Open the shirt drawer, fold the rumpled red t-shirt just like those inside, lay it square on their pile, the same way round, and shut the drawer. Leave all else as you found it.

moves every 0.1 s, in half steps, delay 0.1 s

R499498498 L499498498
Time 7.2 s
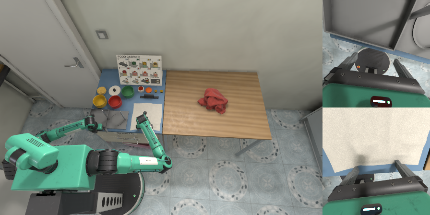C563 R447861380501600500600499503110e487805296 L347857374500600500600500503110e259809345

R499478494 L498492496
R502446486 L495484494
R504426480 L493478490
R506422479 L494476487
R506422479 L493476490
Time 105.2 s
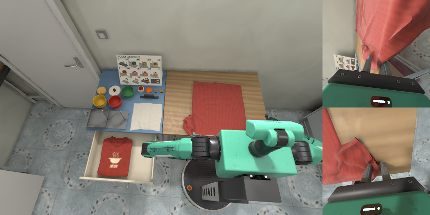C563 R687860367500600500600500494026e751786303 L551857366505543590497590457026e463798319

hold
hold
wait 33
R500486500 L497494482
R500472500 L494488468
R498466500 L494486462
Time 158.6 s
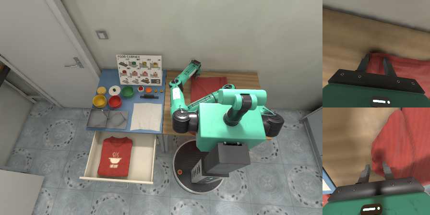C563 R528861393500600500600500494038e613782421 L563861513501600506600500494044e514780434

R504500498 L504498498500500502508
R506498498 L506502498500500500497
R508498499500500500497 L506504498
L506502498502500500497
R506500498500500502497 L506504496
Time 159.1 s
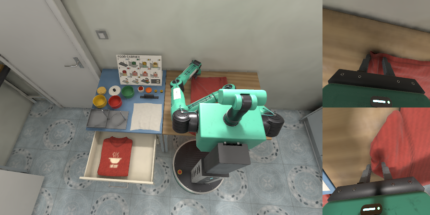C563 R529861393500600500600500494032e614782421 L564862514500600506600500494035e516780434

R506502498 L506502496500500500497
R508504497500500500497 L508502496
R508504497 L506504498500500502497
R508502497500500500497 L506502498
R508502499 L506502496500500500497
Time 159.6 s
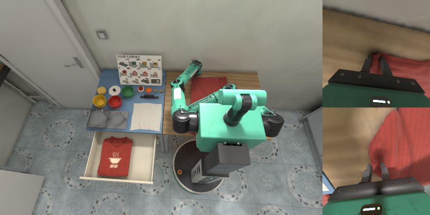C563 R530861393500600500600500494023e615783421 L565862514500600506600500494028e517780434

R506504500500500500497
L502504496500500500497
R502504498500500500497
L502504498500500502497
R502502500500500500497
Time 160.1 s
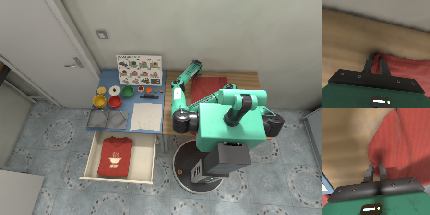C563 R531861393500600500600500494017e615783422 L566862513501600506600500494019e518780434

L500504496500500500497
R502504500500500500497
L498504496500500502497
R500504498500500500497
R500504498500500500494 L498504496500500502493
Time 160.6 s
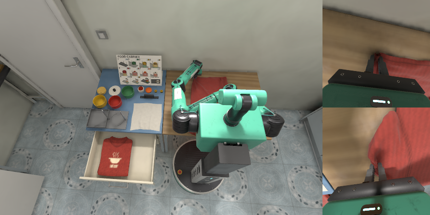C563 R531861393500600501600500494009e615783422 L566862513500600506600500494014e518780434

L498502496500500500493
R502502500
hold
hold
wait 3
R508474497498500504500 L500490496504500502500
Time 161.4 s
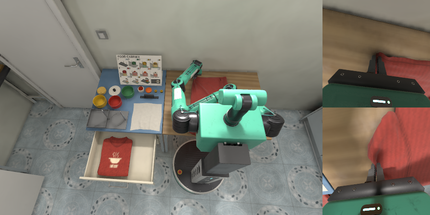C563 R531861393500600500600500494004e615783422 L566862513501600506600500494006e518780434

R514446499499502508500 L502476496506500504500
R518438499501502508500 L506472498
R522444497500500506500 L508476496504500502500
R526448496500500506500e533474520 L510478495506500502500
R532450496500500506500e541472521 L510480497506500502500
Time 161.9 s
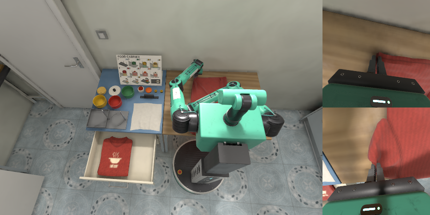C563 R534849393495600500600505494004e622778426 L567857513499600509600502494005e514779435

R538452496500500506500 L514482499504500502500
R544456495500500506500 L516484497504500502500
R548460495500500506500 L518484497504500502500
R552462495500500506500 L518484497504500502500
R558468494500500506500 L520486497506500502500
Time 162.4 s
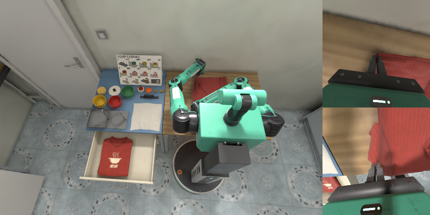C563 R545837392489599501599511494004e634773430 L570853513497599514600503494005e513778435

R562472494500500506500e573480507 L522488497506500502500
R566476494500500506500 L522488497504500502500
R566480494500500506500 L524490496504500502500
R568486494500500506500 L524492496504500502500
R568492494500500506500 L524494496506500502500
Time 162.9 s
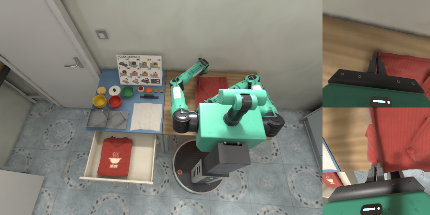C563 R562829391482598501598518494004e654768431 L576850513496598518600505494005e516777436

R570498494500500506500e589488482 L522496497
R570502492498500506500e591488476 L524498494504500500500
R568506492498500506500e592490470 L522500497506500502500
R566512494500500506500 L522502497506500502500
R564516494500500506500 L520504497504500502500
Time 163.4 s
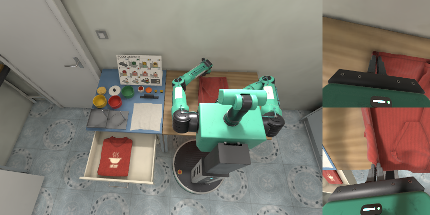C563 R581829390476597501597524494004e678766426 L582850513495597523600506495005e520778436

R560522492500500506500 L520504497504500502500
R556526492500500506500 L518506497506500502500
R552530495500500506500 L516508497506500502500
R546534495500500506500e567494450 L516508497506500500500
R542536495500500506500e557494452 L514508497506500500500
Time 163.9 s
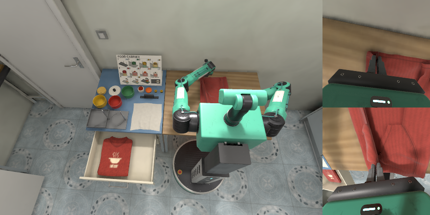C563 R597836389470595501595530494004e701767412 L588852512493596527600508495005e525779435

R538540496500500506500e551498453 L510512497504500502500
R532542496500500506500 L508514497504500502500
R524544496500500506500 L508512497504500502500
R518548497500500506500 L504512498506500502500
R510548497500500506500 L502514498
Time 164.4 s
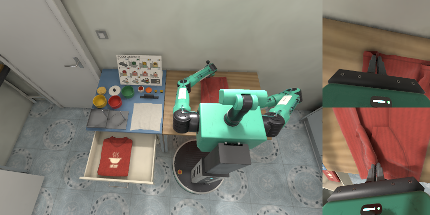C563 R607847388465594502593535494004e713768399 L591856512492595531599510496005e529780434

R506546498500502506500e507516482 L500514498504500500500
R502528498 L500506498504500500500
hold
hold
hold
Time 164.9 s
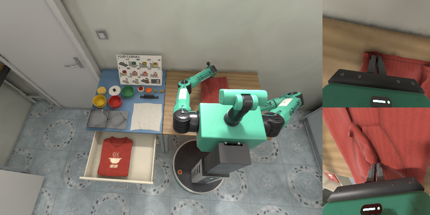C563 R609857388461592502592539494004e715771395 L592859512492594534599510496005e530781433

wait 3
R494500498 L494498498
R492500501
hold
hold
L498498498
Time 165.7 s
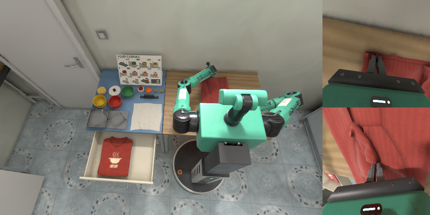C563 R608857389461592502592539494004e715772395 L591859512492594534599510496005e529782433

R498498498500500500524 L498498498500500500523
R500498498 L500496498
R504498498 L502494498
R506498496 L504494498
hold
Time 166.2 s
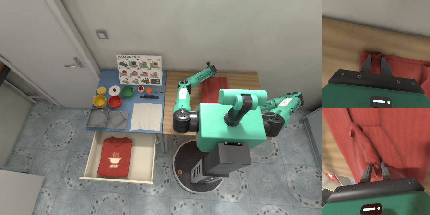C563 R609857388461592502592539494028e715771395 L592858512492594534599510496028e530781433

R500498498
hold
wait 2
R500498498 L500498496
R516498497502498494500 L514496495
R534500496501498490500 L530496494e542490497
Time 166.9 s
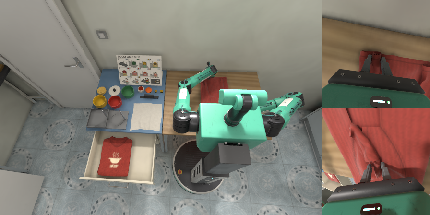C563 R610856388461592502592539494028e716771394 L593858512492594534599510496028e530781433

R542500495501500488500 L540494491e550488497
R540500495499500486500 L538494492
R534492500499498486500 L527490490498500494500
R524482504499500486500 L517484489495502488500
R520480505499500486500e497474516 L513480487493502486500
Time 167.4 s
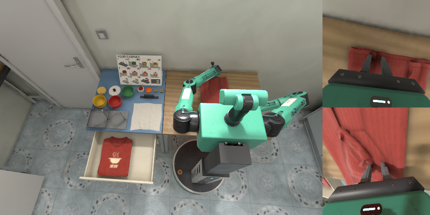C563 R621856388472596502596528495028e719766392 L602857511494594533600508496028e539779432

R520480507499500486500 L511480485493502486500
R521484515499500488500 L501480486496502492500
R517486523499500490500 L489482483496500498500
R516486529499500492500 L483482481496500500500
R516486529499500492500 L481484481496500500500
